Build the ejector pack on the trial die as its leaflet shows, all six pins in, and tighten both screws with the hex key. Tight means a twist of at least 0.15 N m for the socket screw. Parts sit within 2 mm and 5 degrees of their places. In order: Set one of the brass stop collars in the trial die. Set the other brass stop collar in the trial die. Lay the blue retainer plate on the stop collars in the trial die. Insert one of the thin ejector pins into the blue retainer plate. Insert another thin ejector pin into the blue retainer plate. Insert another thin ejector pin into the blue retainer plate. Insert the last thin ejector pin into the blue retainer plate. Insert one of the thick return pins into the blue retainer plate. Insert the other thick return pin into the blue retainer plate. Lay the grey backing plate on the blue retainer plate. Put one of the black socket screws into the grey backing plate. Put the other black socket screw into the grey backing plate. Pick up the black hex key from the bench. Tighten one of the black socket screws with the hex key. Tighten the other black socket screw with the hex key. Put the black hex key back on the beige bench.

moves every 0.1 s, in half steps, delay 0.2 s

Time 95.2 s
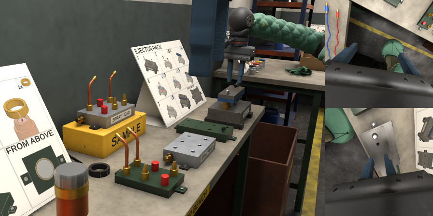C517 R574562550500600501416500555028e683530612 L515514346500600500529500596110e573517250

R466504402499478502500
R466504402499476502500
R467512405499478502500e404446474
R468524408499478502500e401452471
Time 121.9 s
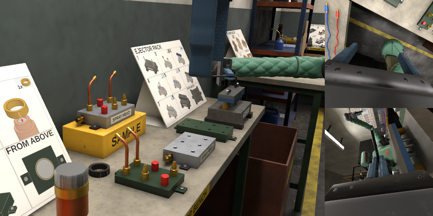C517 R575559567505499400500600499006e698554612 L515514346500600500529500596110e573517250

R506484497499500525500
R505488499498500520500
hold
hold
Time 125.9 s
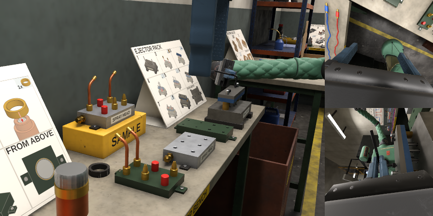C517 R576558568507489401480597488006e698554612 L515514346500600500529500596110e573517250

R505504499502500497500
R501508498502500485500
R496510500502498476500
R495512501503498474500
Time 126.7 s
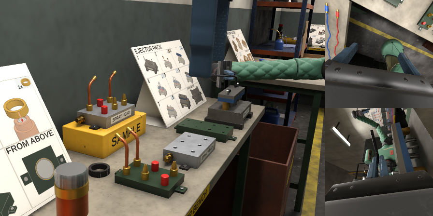C517 R575559567504488401500599488006e698555612 L515514346500600500529500596110e573517250

hold
hold
R503500502502500504500
R503492502503500506500
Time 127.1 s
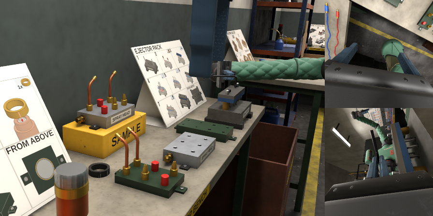C517 R575559567505489401501599489006e698554612 L515514346500600500529500596110e573517250

R504486500503500515500
R506484497500500523500
R507484495498500527500
R506486494498500524500
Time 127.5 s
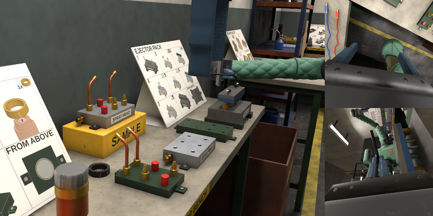C517 R575558568506490401493599490006e698554612 L515514346500600500529500596110e573517250

R505492496499500513500
R502496497
hold
hold
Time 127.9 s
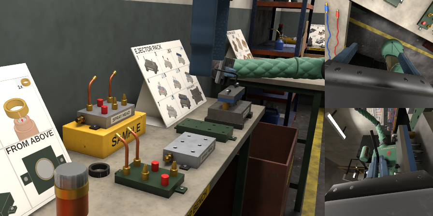C517 R576556568507490401480597488006e698554612 L515514346500600500529500596110e573517250

R503504495
R502508492497500501500
R501508494
R502504497
R504502498
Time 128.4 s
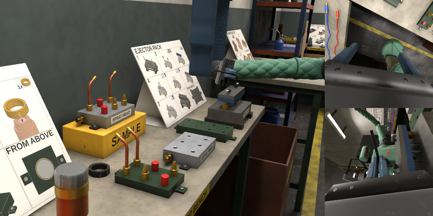C517 R576557567507489401480597488006e698555612 L515514346500600500529500596110e573517250

R505502499
R507504500503500499500
R505504499503498495500
R500508500504498486500
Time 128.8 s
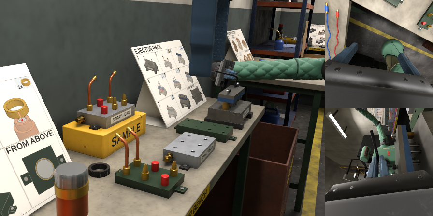C517 R576558567507488401480597487006e698555612 L515514346500600500529500596110e573517250

R496510500502500476500
R493512500503500474500
R494512499503500479500
R497510501503500488500
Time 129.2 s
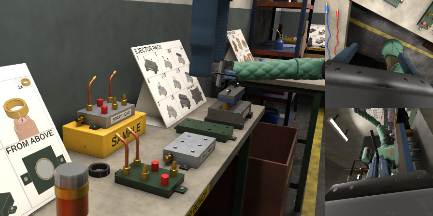C517 R576558566506487401490599487006e698555612 L515514346500600500529500596110e573517250

hold
R502508501504500500500
hold
R502506501
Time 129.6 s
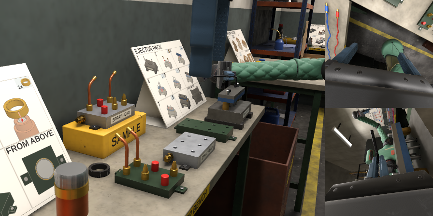C517 R575559566505487401501599487006e698555612 L515514346500600500529500596110e573517250

R502500501504500505500
R503492502502500508500
R505486503502500517500
R508484502500500523500
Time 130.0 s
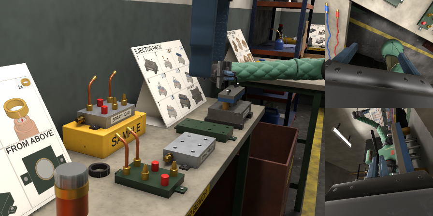C517 R575559566505488401501599488006e698555612 L515514346500600500529500596110e573517250

R507484500499500525500
R506486501499500522500
R504492500501500514500
hold
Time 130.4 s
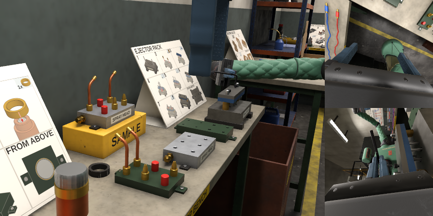C517 R576557567506488401486598488006e698555612 L515514346500600500529500596110e573517250

hold
hold
R500502500493498500500
R501508503490498501500
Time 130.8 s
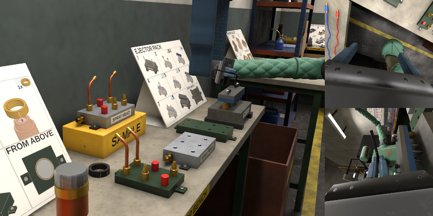C517 R576556568507489401480597488006e698555612 L515514346500600500529500596110e573517250

R501508503493498500500
R503504499
R504502498
R506502497
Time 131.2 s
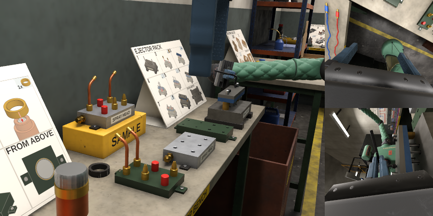C517 R576558568508484402480596482006e697555612 L515514346500600500529500596110e573517250

R507504500502500497500
R506504501501500494500
R500506500501500487500
R496510500503500479500
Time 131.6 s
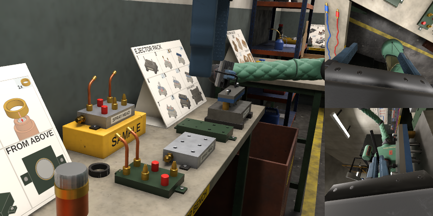C517 R576558568508483402482597482006e697555612 L515514346500600500529500596110e573517250

R494512499503498474500
R494512499504498477500
R496510500504500486500
hold
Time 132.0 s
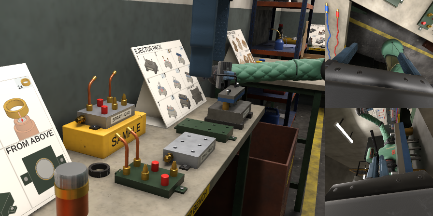C517 R575559568506482402497598482006e697555612 L515514346500600500529500596110e573517250

hold
R502490504
R503474502505500503500
R502460497511500504500
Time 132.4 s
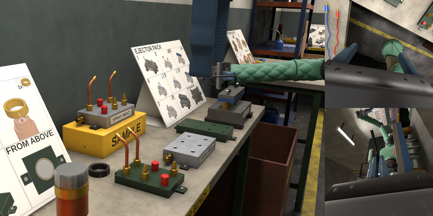C517 R575559568505482402502598482006e697555612 L515514346500600500529500596110e573517250

R504460489521498503500
R505476484530498504500
R503494483535498504500
R501506482536496505500
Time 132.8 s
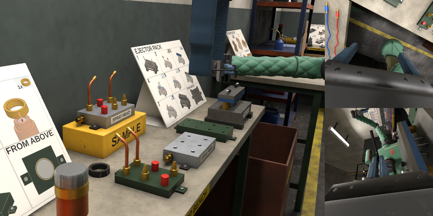C517 R575553567506494400499600494005e698554612 L515514346500600500529500596110e573517250

R502510485538496506500
R502508485538498506500
R504506486539498504500e488484500
R504508486539496504500e484480500
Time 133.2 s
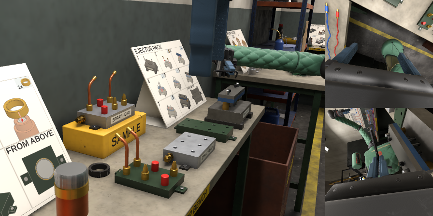C517 R575554564508521403495598521005e697553612 L515514346500600500529500596110e573517250

R504506486538496506500
R501508487538498506500
R501508487539498504500
R502506489539498504500
